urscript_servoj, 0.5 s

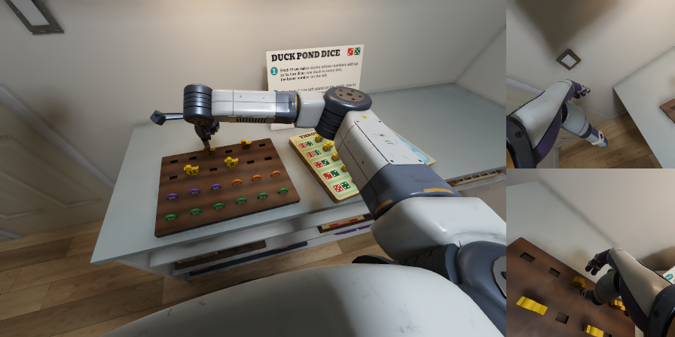R joints 87 16 -86 93 51 -85 78, 596 25 884, 0 0 -100, 100 0 0, 36, tips 15 21 125, 24 72 126, 6 72 125, -10 40 66, -22 39 59. L joints 119 49 -75 68 82 -96 17, 607 380 1218, 0 0 -100, -100 0 0, 96, tips 15 12 123, 21 -106 124, 4 -106 125, -13 -107 122, -28 -104 102. Torso joints 581. Base. Head -15 51. Camera 123 -19 1287, 61 -16 -78, -25 -97 0
servoj([1.5115, 0.2741, -1.5059, 1.6282, 0.8875, -1.4790, 1.3614]) # right
rq_move(160) # right
set_thumb([0.015, 0.021, 0.125]) # right
set_index([0.024, 0.072, 0.126]) # right
set_middle([0.006, 0.072, 0.125]) # right
set_ring([-0.010, 0.040, 0.066]) # right
set_little([-0.022, 0.039, 0.059]) # right
servoj([2.0742, 0.8605, -1.3025, 1.1799, 1.4234, -1.6824, 0.2989]) # left
rq_move(0) # left
set_thumb([0.015, 0.012, 0.123]) # left
set_index([0.021, -0.106, 0.124]) # left
set_middle([0.004, -0.106, 0.125]) # left
set_ring([-0.013, -0.107, 0.122]) # left
set_little([-0.028, -0.104, 0.102]) # left
set_torso([0.581])
set_base([0.000, 0.000, 0.0000])
set_head([-0.2546, 0.8931])

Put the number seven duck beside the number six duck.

servoj([1.4475, 0.2735, -1.5391, 1.6201, 0.8206, -1.4364, 1.3846]) # right
rq_move(215) # right
set_thumb([0.015, 0.032, 0.125]) # right
set_index([0.024, 0.058, 0.126]) # right
set_middle([0.006, 0.062, 0.125]) # right
servoj([2.0742, 0.8611, -1.3024, 1.1807, 1.4235, -1.6826, 0.2993]) # left
set_base([0.000, 0.000, -0.0001])
